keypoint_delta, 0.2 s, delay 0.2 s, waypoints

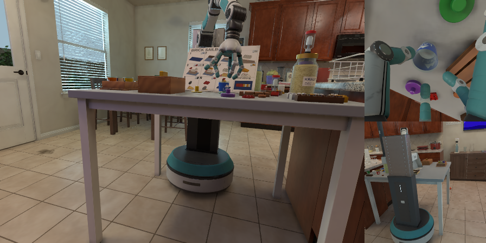R 192 -39 853, -12 99 -7, 75 5 -66, 60, tips 0 -38 147, 111 -36 131, 23 31 147, -22 31 146, -107 -34 135. Base. Camera 888, 1 21 98, 100 -3 0

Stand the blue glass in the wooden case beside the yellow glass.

R497500501498501502505500496t500500500i502499498m500500500r499500500l496499497 B500500500
